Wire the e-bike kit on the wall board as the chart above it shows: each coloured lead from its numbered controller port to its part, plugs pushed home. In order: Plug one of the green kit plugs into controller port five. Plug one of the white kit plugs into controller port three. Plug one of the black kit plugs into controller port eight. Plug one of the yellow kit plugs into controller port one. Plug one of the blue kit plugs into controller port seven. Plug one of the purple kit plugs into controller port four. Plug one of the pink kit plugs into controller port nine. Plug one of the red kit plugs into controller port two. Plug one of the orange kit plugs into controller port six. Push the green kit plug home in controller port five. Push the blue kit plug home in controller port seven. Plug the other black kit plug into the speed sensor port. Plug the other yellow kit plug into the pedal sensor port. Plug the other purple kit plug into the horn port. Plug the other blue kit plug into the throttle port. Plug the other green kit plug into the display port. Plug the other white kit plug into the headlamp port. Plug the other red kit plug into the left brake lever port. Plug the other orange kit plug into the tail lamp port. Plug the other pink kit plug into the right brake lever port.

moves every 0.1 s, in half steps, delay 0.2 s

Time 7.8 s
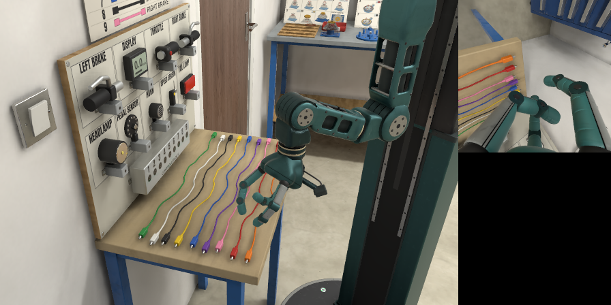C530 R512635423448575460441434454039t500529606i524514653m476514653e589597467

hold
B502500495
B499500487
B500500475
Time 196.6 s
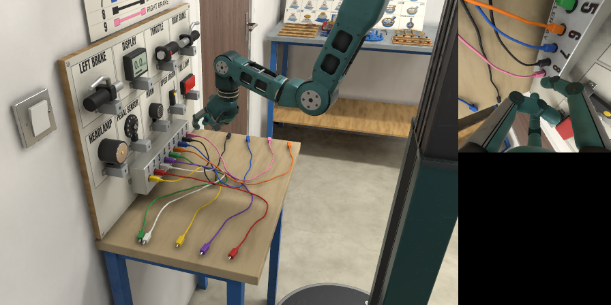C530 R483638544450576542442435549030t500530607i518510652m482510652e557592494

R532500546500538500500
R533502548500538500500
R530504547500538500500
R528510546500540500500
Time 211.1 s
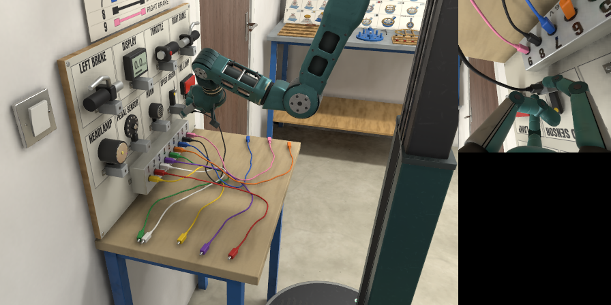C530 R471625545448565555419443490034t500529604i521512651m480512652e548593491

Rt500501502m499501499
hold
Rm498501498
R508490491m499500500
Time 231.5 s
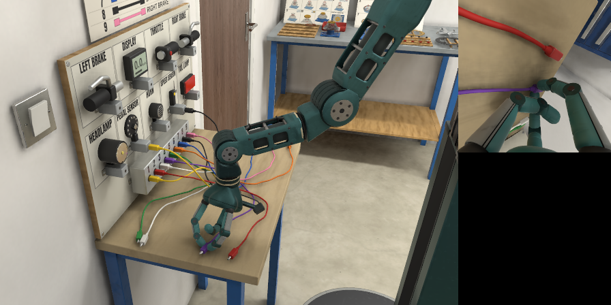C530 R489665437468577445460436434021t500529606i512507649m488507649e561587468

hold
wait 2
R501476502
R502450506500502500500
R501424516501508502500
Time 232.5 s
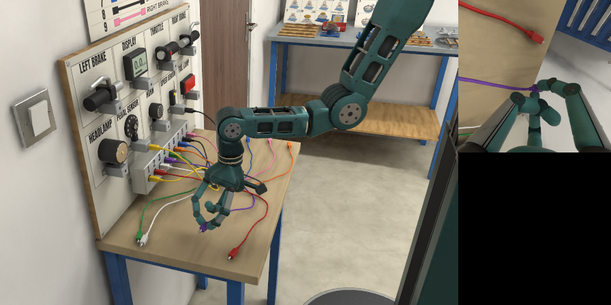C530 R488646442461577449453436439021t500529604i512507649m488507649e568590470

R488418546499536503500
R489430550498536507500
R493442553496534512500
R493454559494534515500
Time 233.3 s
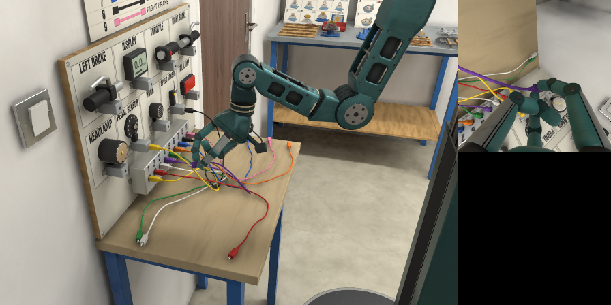C530 R484622465433569473438428470021t500529604i512507649m488507649e574592475

R487496593498538501500
R488504597499538498500
R486508597498536494500
R484508596497536492500
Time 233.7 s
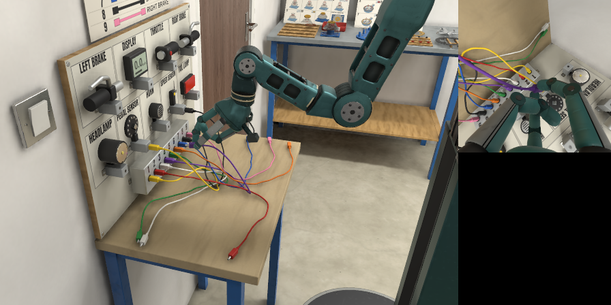C530 R482620484427568491433427488021t500529604i512507649m488507649e573592478

R483510592497538492500
R479510587499536490500
R472510579498534488500
R462512557499530492500
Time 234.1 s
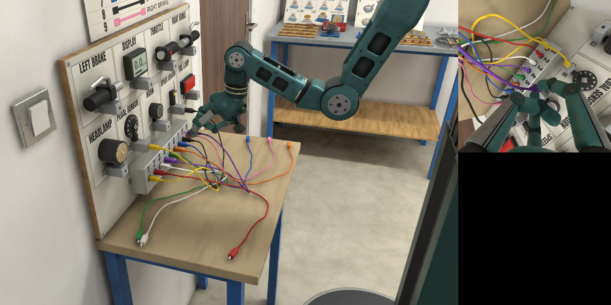C530 R478623504431572507429430508021t500529603i512507649m488507649e566589484

R455514534499524496500
R459510516499514498500
R467502509500506500500
R482500504
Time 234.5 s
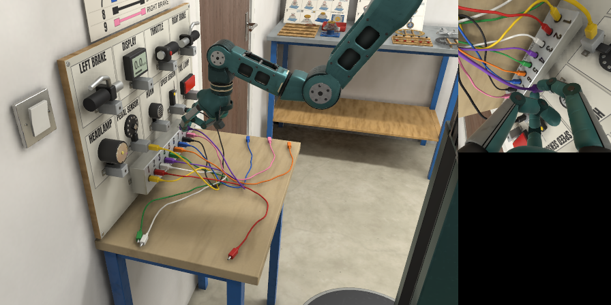C530 R469625514436575518428434521021t500529604i512507649m488507649e556583488

hold
R500500500
hold
hold
R494502500
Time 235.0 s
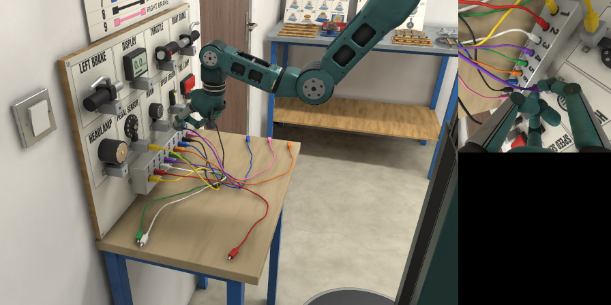C530 R468625514436575519428433521021t500529603i512507649m488507649e554582488

R490502501
R488500502
R489498504
R487500504499500498500
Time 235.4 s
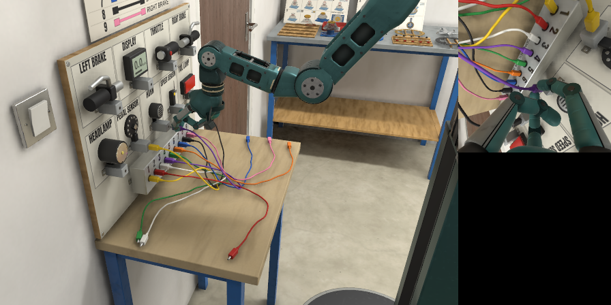C530 R466625514436575518428433521021t500529604i512507649m488507649e553581488

R485500505
R479500507
R473502509
R469504508
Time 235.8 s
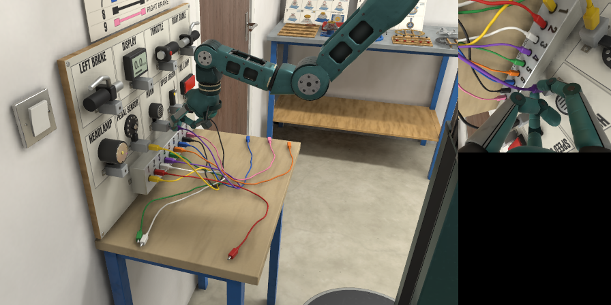C530 R465625515437575518428434521021t500529603i512507649m488507649e550579489

R465504510t500500501
R470504510
Rt500500502
R481502506t500500502
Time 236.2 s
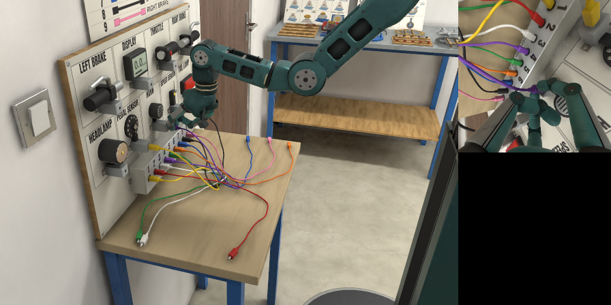C530 R463626515437576518427435521021t500529604i512507648m488507648e548577490

R489500504
R491500503
hold
hold
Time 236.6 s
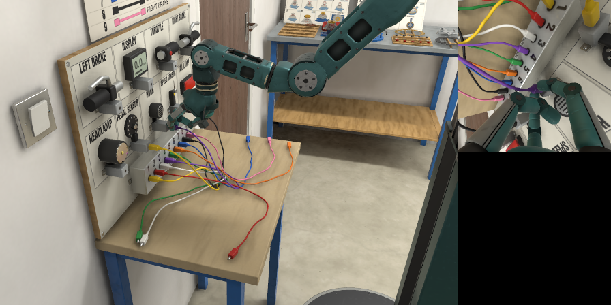C530 R463626515437576518428434521021t500529606i512507648m488507648e549578490

Rt500499498i503502499m497502499
R489502504i506504499m494504499
Rt500500499
Ri506504498m494504498
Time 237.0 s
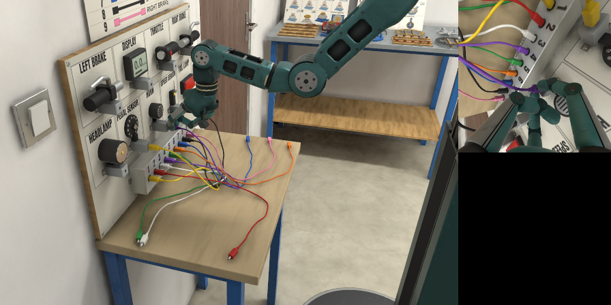C530 R462626515437575518428434521024t500529605i514508648m486508647e549578490

Rt500501501i508505501m492504501
R504498499t500500502i504502504m496502504
Rt500500502i499499503m501499503
Rt500500501i497498502m503498502
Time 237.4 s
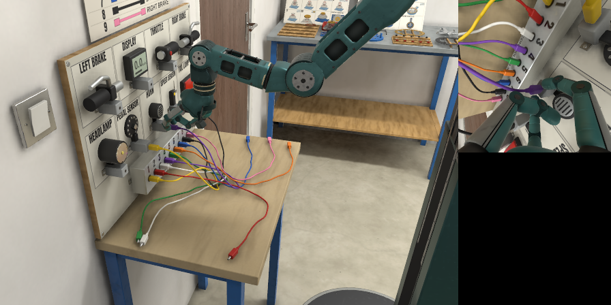C530 R462626516437575518428434521037t500529605i522513648m478513648e548578490

Ri499499502m501499502
hold
hold
Ri500500501m500500501
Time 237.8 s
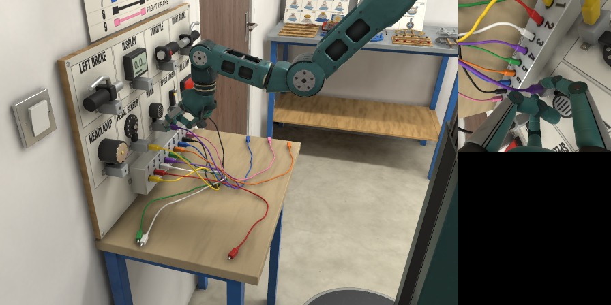C530 R462626516437575518428434521034t500529606i521512652m480512651e548578490

R504496499
R514480497
R526462496501500502500
R534438501504500511500
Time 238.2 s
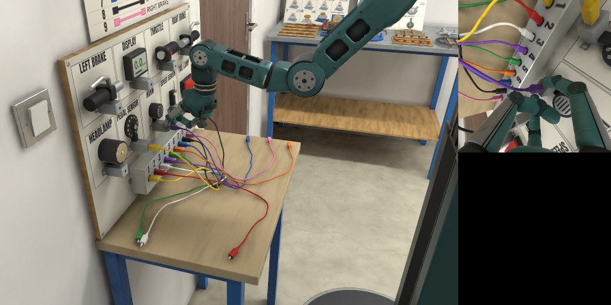C530 R463623515437575518428434521035t500530606i521512652m480512652e549578490

R535424511507502521500
R541420526510504528500
R546424542510508530500
R556440555509516527500
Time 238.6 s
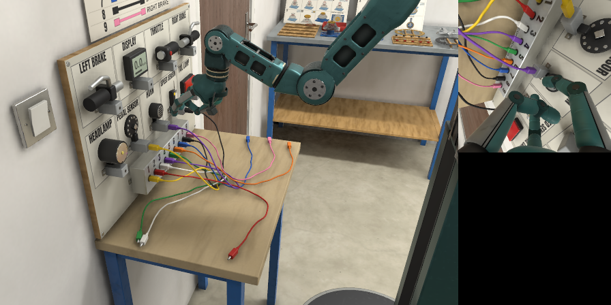C530 R471608519426564523439423519035t500529607i521512652m480512652e558584489

R565460567507524521500
R574476574504530513500
R574486576503532509500
R575494574502532506500
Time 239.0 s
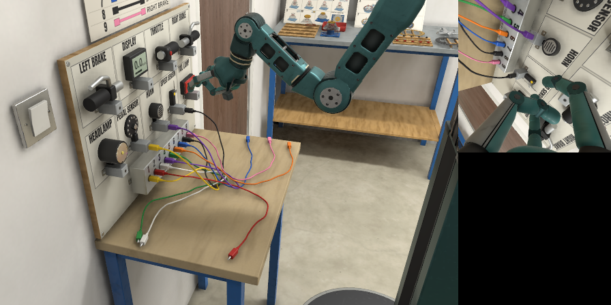C530 R485600533424553539453415524035t500530606i521512652m480512652e569589489

R575500574499532504500
R572508575497536503500
R567518573496538499500
R559530562492536494500
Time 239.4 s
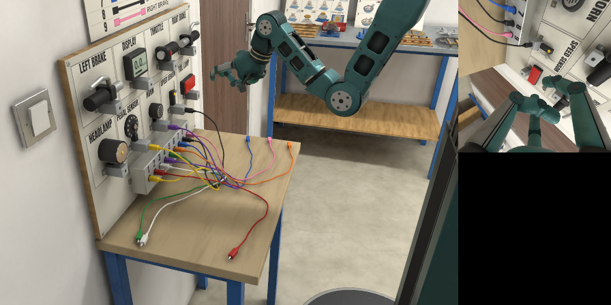C530 R499600546432551553462414534035t500529607i521512652m480512652e576591490

R549540553489536493500
R538548544487536492500
R529554537484534489500
R525556532483532487500
